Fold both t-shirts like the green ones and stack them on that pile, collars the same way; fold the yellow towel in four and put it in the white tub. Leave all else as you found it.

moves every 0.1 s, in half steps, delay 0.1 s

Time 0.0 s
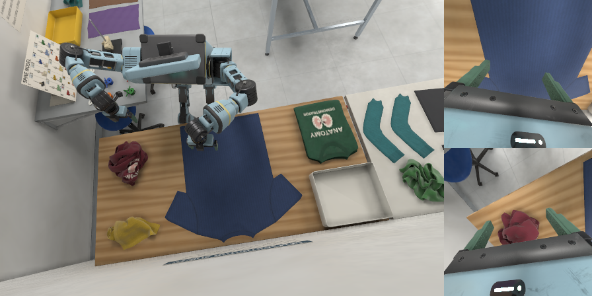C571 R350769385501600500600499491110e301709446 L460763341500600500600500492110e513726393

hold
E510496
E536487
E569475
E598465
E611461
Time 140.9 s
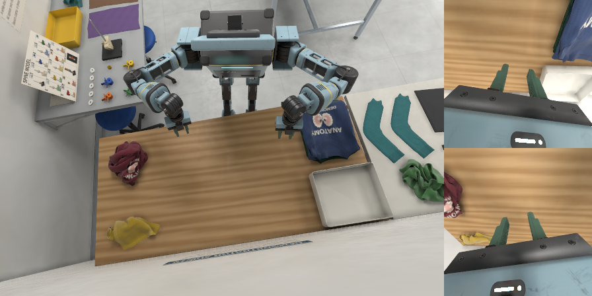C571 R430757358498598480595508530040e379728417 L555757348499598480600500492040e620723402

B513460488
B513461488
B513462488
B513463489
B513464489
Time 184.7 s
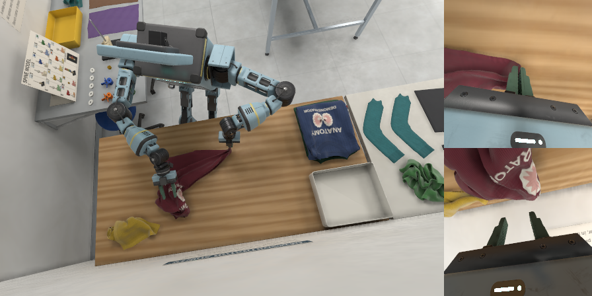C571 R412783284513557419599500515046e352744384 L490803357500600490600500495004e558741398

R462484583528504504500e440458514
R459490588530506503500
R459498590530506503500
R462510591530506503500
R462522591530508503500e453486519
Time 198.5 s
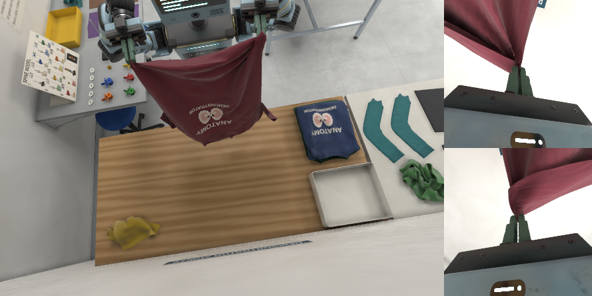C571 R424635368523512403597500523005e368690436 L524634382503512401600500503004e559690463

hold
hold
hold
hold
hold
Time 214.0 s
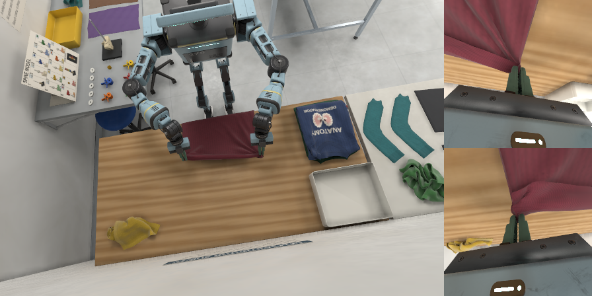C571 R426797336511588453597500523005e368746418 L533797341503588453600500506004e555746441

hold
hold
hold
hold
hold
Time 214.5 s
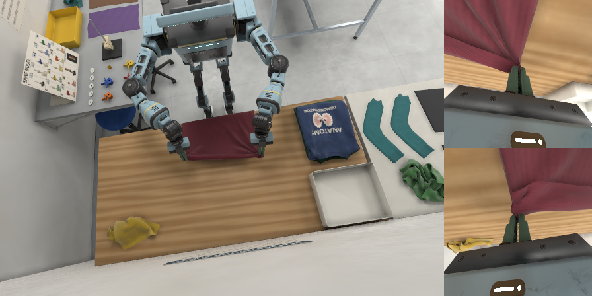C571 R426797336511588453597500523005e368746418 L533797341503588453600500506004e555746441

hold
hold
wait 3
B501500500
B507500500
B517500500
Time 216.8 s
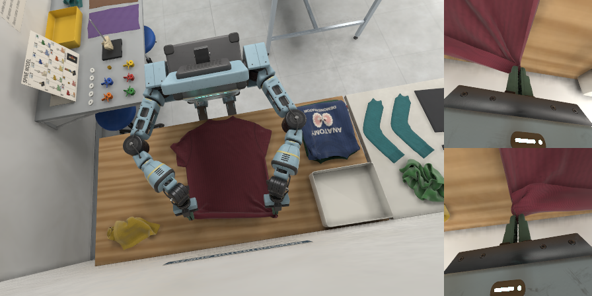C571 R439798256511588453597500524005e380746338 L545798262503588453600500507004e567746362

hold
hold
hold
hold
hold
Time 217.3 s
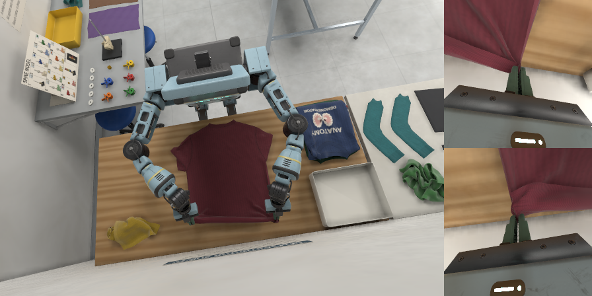C571 R440797252511588453597500524005e381746333 L546797259504588453600500507004e568746358

hold
R500500500
hold
hold
hold
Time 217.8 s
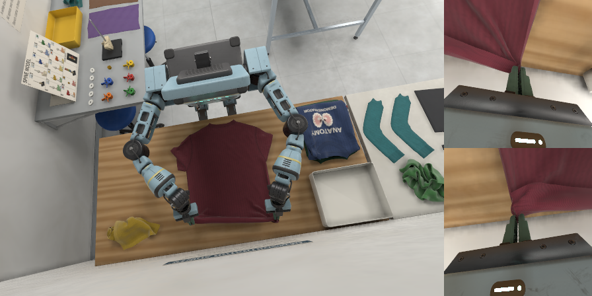C571 R440797252511588453597500524005e381746333 L546797258504588453600500507004e568746358

hold
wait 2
R501508494498500500500 L500508498498500500500
R502516488 L501516496
R505524482496500499500 L503524496496500499500
R505530479494502497500 L503528494494500499500
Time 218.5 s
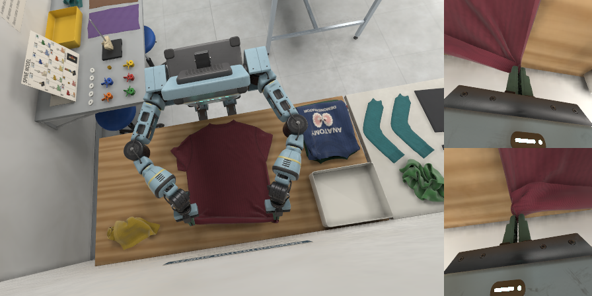C571 R440799250511587452597500523005e382747333 L546799258504588452600500507004e568747357

R505534481494502497500 L503534494492498499500
R505534482494500499500 L503536494494498501500
R503534482494500499500 L503536494494500501500
R502534484 L503536494
R502528488496500499500 L503530496496500499500
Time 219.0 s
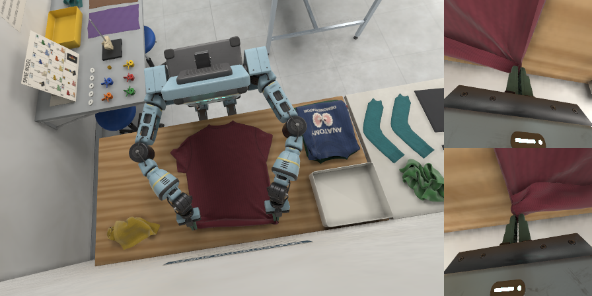C571 R441808245512585448597500523005e386752332 L547808256504585447600500507004e568753358

R501518492 L500522498
hold
R500502498
hold
hold
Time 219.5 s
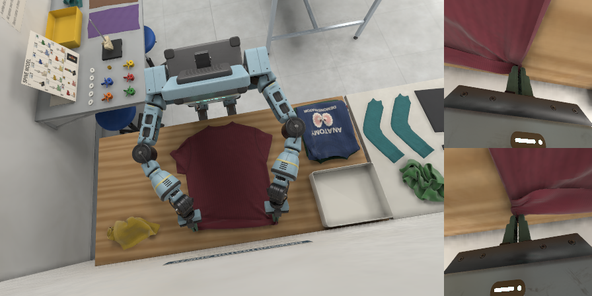C571 R441812243512584447597500522005e388755332 L547813256504584446600500507004e568755359

hold
R500500500500500500531 L500500500500500500532
hold
hold
hold
hold
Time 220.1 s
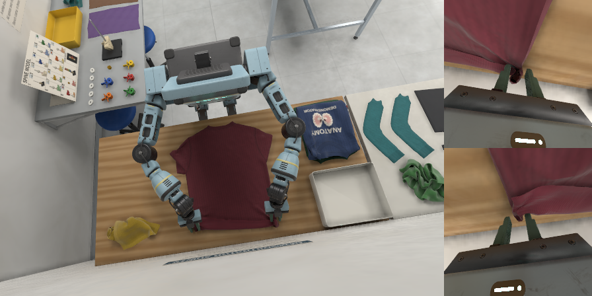C571 R441812243512584447597500522036e388755332 L547813256504584446600500507036e568755359

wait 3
R498496500 L502498498
R488480498 L512482498
R476460497500498500500 L526460502
R457440502e459466506 L540436516e542464518
R446428510e446458510 L548424531e558456531
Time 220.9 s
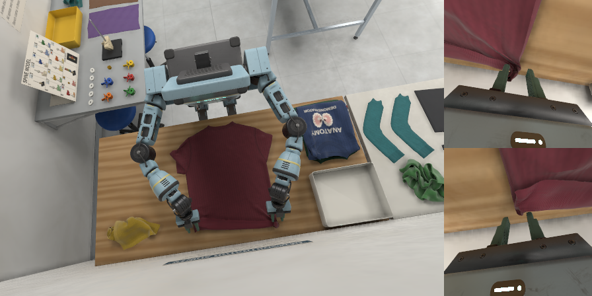C571 R439808243512584447597500523036e385753333 L550809256504584445600500507036e570753359

R442426520504500501500 L546422545502500500500
R445432530508500501500 L538430558506500499500
R447436545508500501500 L532436569508500499500
R451442557508502501500 L527442577510500501500
R464458555508502501500 L518458569508500501500
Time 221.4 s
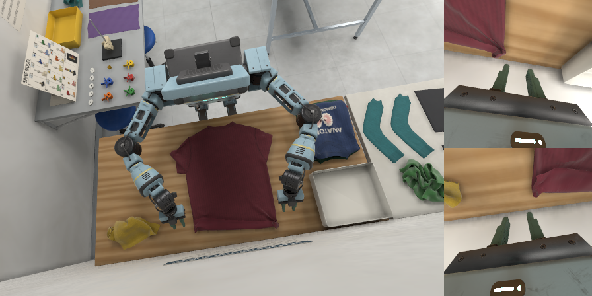C571 R424789250512586450597500523036e369743337 L561789269504585448600499507036e586743370

R476472541506500503500 L511474552506500501500
R489490521 L504490527
R497498506502500500500
L500500500
hold
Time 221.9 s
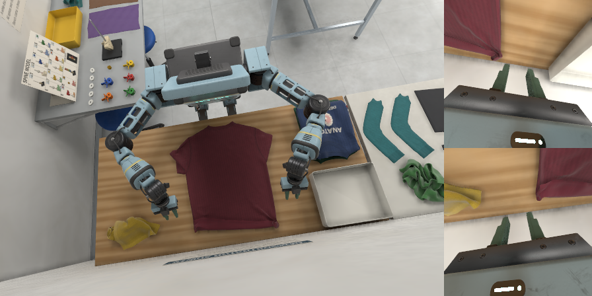C571 R418782259511588453597500523036e361740342 L564782281503588452600500507036e593740377

hold
hold
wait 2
R518504501500502500503e511494494 L480506487e486494484
R538512500500504500500 L455512473498496500500
R557520498500504500500 L433518460496494499500
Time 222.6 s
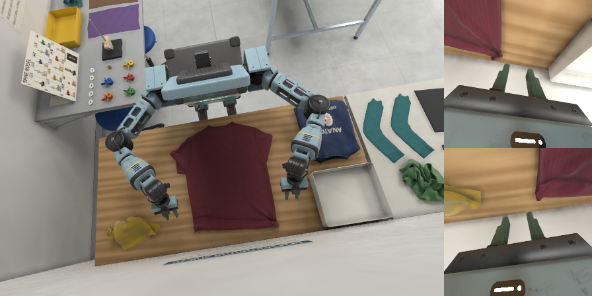C571 R420783259511588453597500522039e362740341 L562783280504588452600500507036e592740376

R567532500500506500500 L422528452496494499500
R571536498500508500500 L420536450496494499500
R569542498500508500500 L426542451496494499500e433516450
R567546496498506500500 L433546450494494499500e430518453
R566550493 L437550448494496499500e429524459
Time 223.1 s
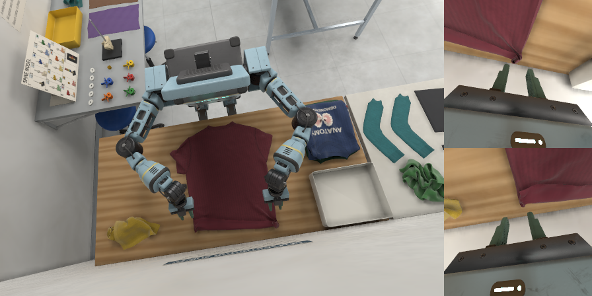C571 R437791258508588453599500516039e375743335 L543791267507586450599500513036e576743362

R562562491498500500500e555526486 L441562449494498499500e427534463
R558564488496500499500e554528488 L449566450492500499500e426536469
R544554490e543526494 L463556460
R529540492 L476540472496500499500
R513520496 L488520486
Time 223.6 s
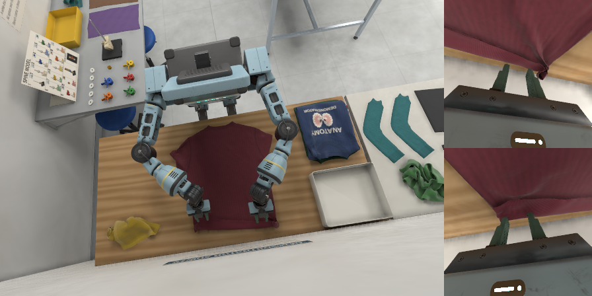C571 R453807256507587451599500515039e390750331 L528807254509583446599500515036e557751353

R504506499
R500500500
L502500500
hold
hold
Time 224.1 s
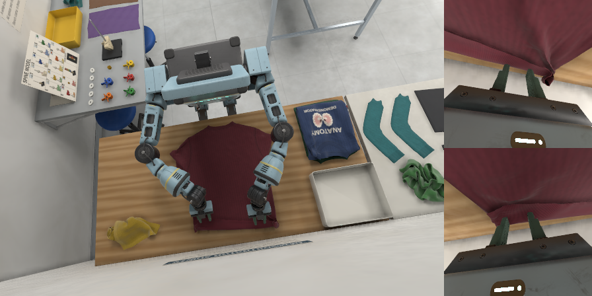C571 R455809255507587451599500515039e392752331 L527809252509583445599500515036e554753352

R500512500 L500512498
R498534500 L501532494
R498538500 L499538494498500500500
R500522498 L499522494
R502506498498500498497 L500504498500500500497
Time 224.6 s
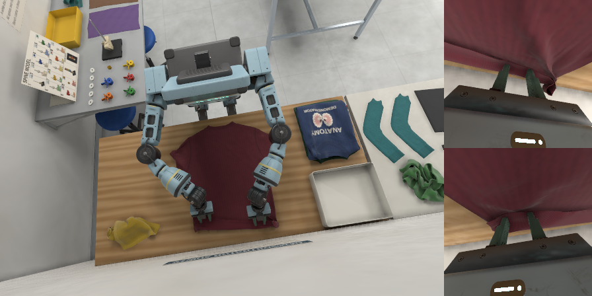C571 R454815255507587451599500515039e393755331 L527815251509582444599500515036e552756352

hold
R500502500500500500500
L500502500
R500504500 L500502498
L500504498
R500504498500500500503
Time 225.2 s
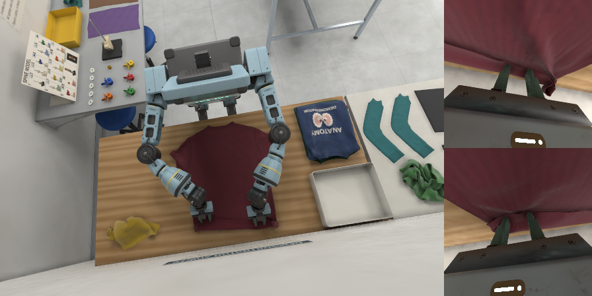C571 R455816255508587450599500515036e393755332 L527815251509582444599500515033e551756352

hold
R500504498502500500497
L500504498
hold
R500504500500500500500
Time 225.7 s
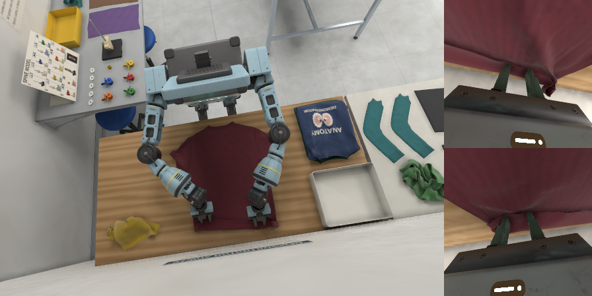C571 R455816255508587451599500515036e393755331 L527815251509582444599500515033e550757352

hold
hold
R498504498500500500503
hold
hold
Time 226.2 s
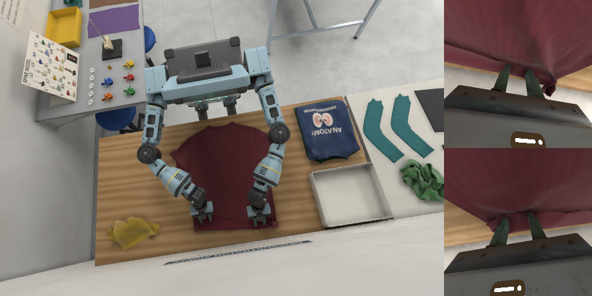C571 R455816255508587451599500515039e393755331 L527815251509582444599500515033e550757352

R500504500500500500497
R500504500500500500490 L500504498500500500490
R498504498502500500490 L500504498500500500490
R500506498502500500490 L500504500500500500490
R500504498500500500490 L502504500500500500490
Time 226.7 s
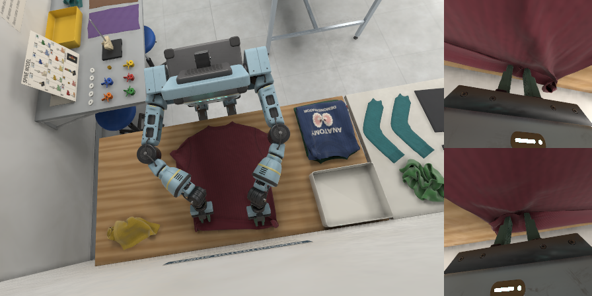C571 R454816255508587451599500515021e393755332 L527815251508582444599500515017e550757352

R500504500500500500490 L502504498500500500492
R500506500500500500491 L502504498500500500493
R500506500500500500495
L502506498
hold
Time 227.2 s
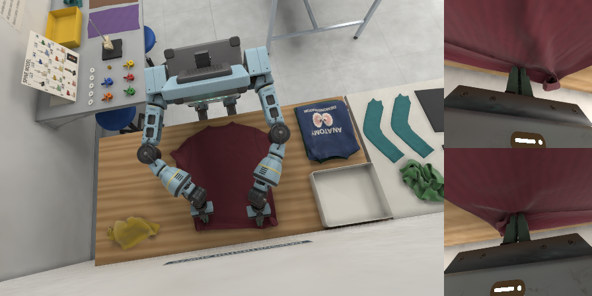C571 R455816255508586450599500516004e393756332 L527815251508582443599500515004e551757352

hold
R498506498
hold
hold
hold
hold
hold
hold
hold
hold
hold
hold
R498508498
hold
R498506498 L502506498
hold
hold
R498506500
hold
R498506498
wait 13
R498508498
hold
R498506498
hold
hold
L502506498
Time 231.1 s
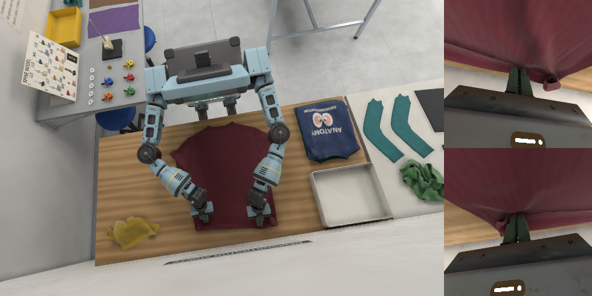C571 R455816255508586450599500516004e393756332 L527815251508582443599500515004e550757352

R498506500
hold
R498506498
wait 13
R499496496500502500500 L502500498
R499484494496502499500 L503492496498500500500
R500470488492502499500 L505484495494500499495
R500460484492500499500 L505478495494500497500
R503462480490500499500 L503478492494498497500
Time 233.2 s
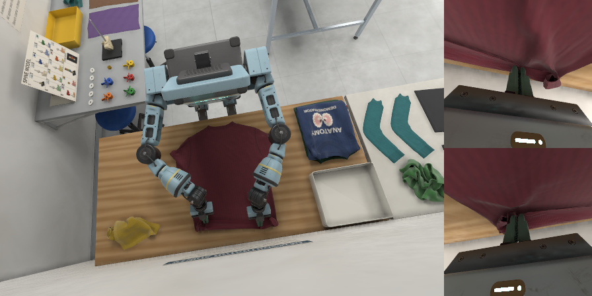C571 R455812253508585448599500515004e393754331 L527814250508581442599500514003e552756352

R502468476488500498500 L501480490492498499500
R505474468488500498500 L502486488492500499500
R506478462488500498500 L504488486492500499500
R507486469490500499500 L502492486494500499500
R503490476492500499500 L502494488496500499500
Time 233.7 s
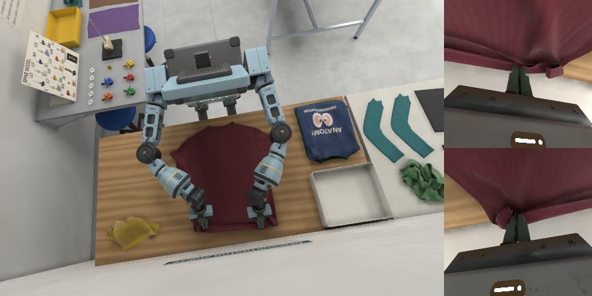C571 R456804246509579440599500515004e395752331 L528809247510577437599500515002e552755352

R502494486
hold
R500500500
hold
hold
hold
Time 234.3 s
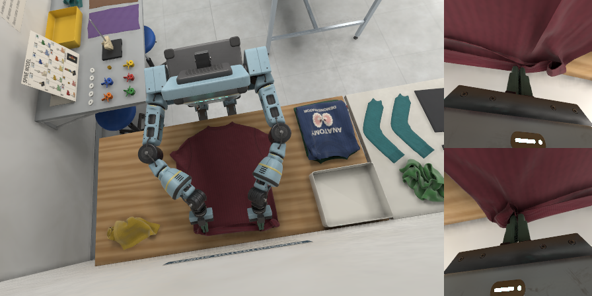C571 R456803243510577437599500515004e396752331 L528808246510576435599500515002e551755352

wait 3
R501502490498502500500 L501500496498500500500
R503504480494502499500 L501500490494500499500
R506506471492500499500 L502502486492500499500
R505510464490500499500 L502504484492500499500
R505512466490500499500e529506498 L502504484492500499500
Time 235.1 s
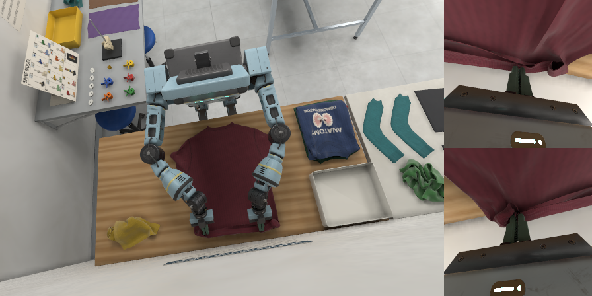C571 R457803239510575434599500514004e399753331 L528808244510573433599500515002e550755352

R504516470490500499500 L500506486492500499500
R504520472492500499500 L502508488494500499500
R503528476494500499500 L501512490494500499500
R503524482 L501512492
R501516490496500499500 L499510496498500498500
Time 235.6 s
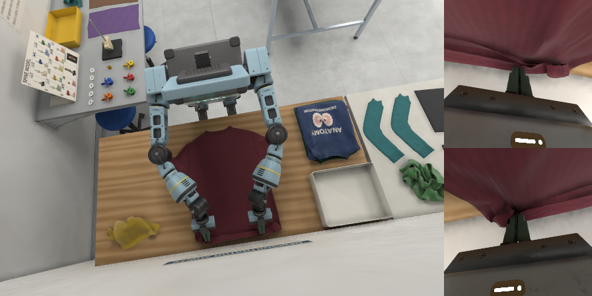C571 R458809231511569429599499514004e407757331 L529810240511569428599500515002e547758351

R501508496 L500504498498500500500
hold
L502500500500500500500
hold
hold
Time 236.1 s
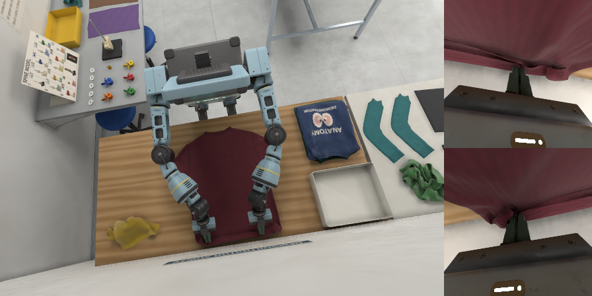C571 R459811230511568428599499514004e409758331 L529812240511568428599500515002e546759351

R498500498500500500526 L500500500500500500528
hold
hold
hold
hold
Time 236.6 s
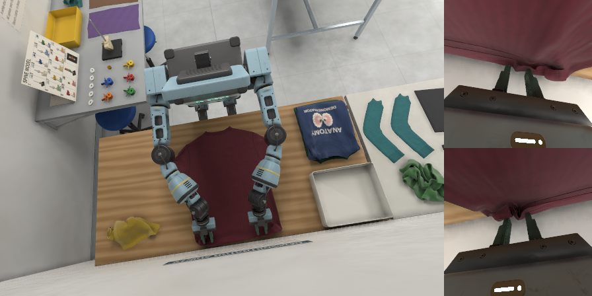C571 R458811229511568428599499514030e410758331 L529812240511568428599500515030e546759351

hold
R502498500 L500498500
R500482498500500502500 L500484498
R496462497 L502464500502500500500
R489440504502500500500 L507444509
R484430514504500501500 L512432518504500501500e544458504
R479436521506500501500 L516436527506500501500e548456505
